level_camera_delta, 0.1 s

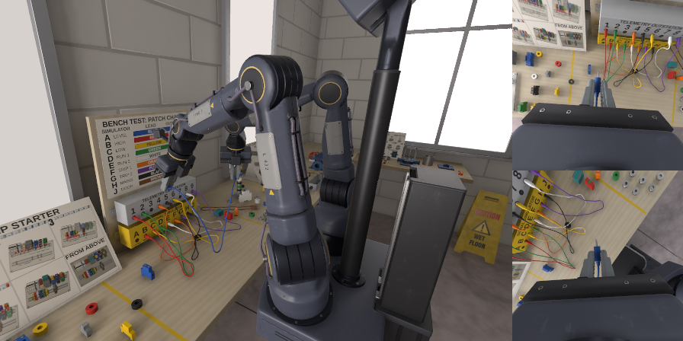R -68 330 907, -3 96 27, 99 0 11, 11. L -270 308 734, -42 88 25, 51 0 86, 11. Base. Camera 679, 1 32 95, 100 -4 0

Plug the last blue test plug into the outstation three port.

R490450497503488500489 L498463495501500503489 B500500500
